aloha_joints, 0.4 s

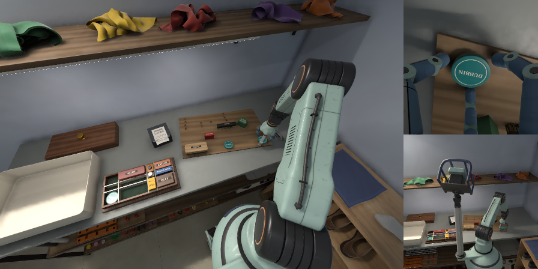R joints 39 52 94 5 31 -110, 416 -342 25, 1 0 -100, 40 92 0, 67, tips 0 -42 146, 36 21 146, -36 21 147. Torso joints 321. Base. Head -18 53. Camera 39 186 765, 57 -19 -80, -32 -95 0
[0.677, 0.906, 1.637, 0.092, 0.535, -1.912, 0.47, 0.000, -0.042, 0.146, 0.036, 0.021, 0.146, -0.036, 0.021, 0.147, 0.321, 0.000, 0.000, 0.000, -0.323, 0.921]

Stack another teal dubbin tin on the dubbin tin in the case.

[0.676, 0.905, 1.639, 0.092, 0.533, -1.911, 0.41, 0.000, -0.037, 0.146, 0.032, 0.019, 0.146, -0.032, 0.019, 0.147, 0.321, 0.000, 0.000, 0.000, -0.323, 0.921]
